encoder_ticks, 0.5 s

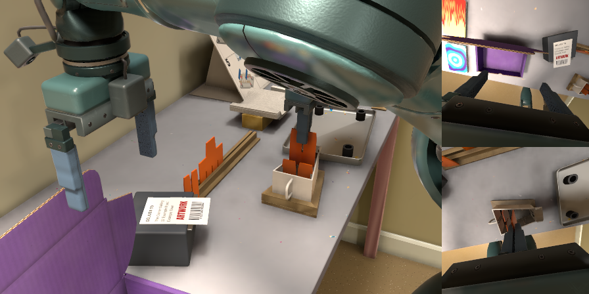R joints 101 37 -103 123 -87 80 -95, 356 -110 135, 2 0 -100, 0 -100 0, 2. L joints -28 129 33 101 123 -83 29, 429 331 288, 0 0 -100, 0 -100 0, 110. Torso joints 373. Base. Camera 110 656 555, 43 -76 -48, -88 -47 -4
3202,2473,873,3452,1056,2958,966,2,1732,3517,2425,3196,3451,1102,2380,110,373,0,0,2048

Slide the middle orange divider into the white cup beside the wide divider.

3193,2472,870,3442,1057,2954,956,0,1732,3517,2425,3195,3451,1102,2380,110,373,0,0,2048
